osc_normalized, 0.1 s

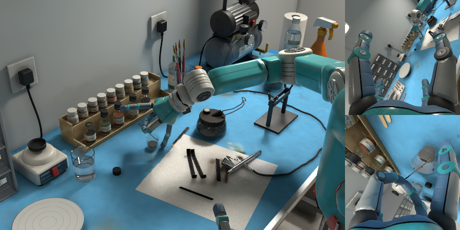R 474 -553 68, 70 -13 -70, 18 98 -1, 0, tips 0 -4 113, 81 0 119, 0 6 112, -85 0 117. L 401 82 293, 12 -99 -7, -99 -11 -10, 126, tips 0 73 123, 73 0 123, 0 -73 123, -73 0 123. Camera 506 482 787, -9 -83 -55, -100 10 2

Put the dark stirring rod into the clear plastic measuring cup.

[0.000, 0.000, 0.000, 0.000, 0.000, 0.000, 0.94, 0.000, -0.014, 0.000, 0.000, 0.000, 0.000, 0.000, 0.013, 0.000, 0.000, 0.000, 0.000, 0.000, 0.000, 0.000, 0.000, 0.000, 0.000, -1.00, 0.000, 0.000, 0.000, 0.000, 0.000, 0.000, 0.000, 0.000, 0.000, 0.000, 0.000, 0.000]
